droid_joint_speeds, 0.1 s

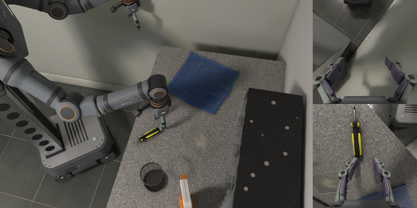R joints 34 40 66 29 -109 -19, 503 -523 905, -10 -5 -99, -4 100 -5, 48. L joints 48 -16 51 -11 -100 10, 623 76 873, 0 0 -100, 0 100 0, 106. Torso joints 725. Camera 384 -1047 1949, 12 50 -86, 91 -40 -11

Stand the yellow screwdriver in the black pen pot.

[-0.03, 0.02, 0.06, 0.03, -0.02, 0.03, 0.56, -0.03, 0.00, 0.07, 0.00, -0.03, -0.01, 0.00, 0.000]
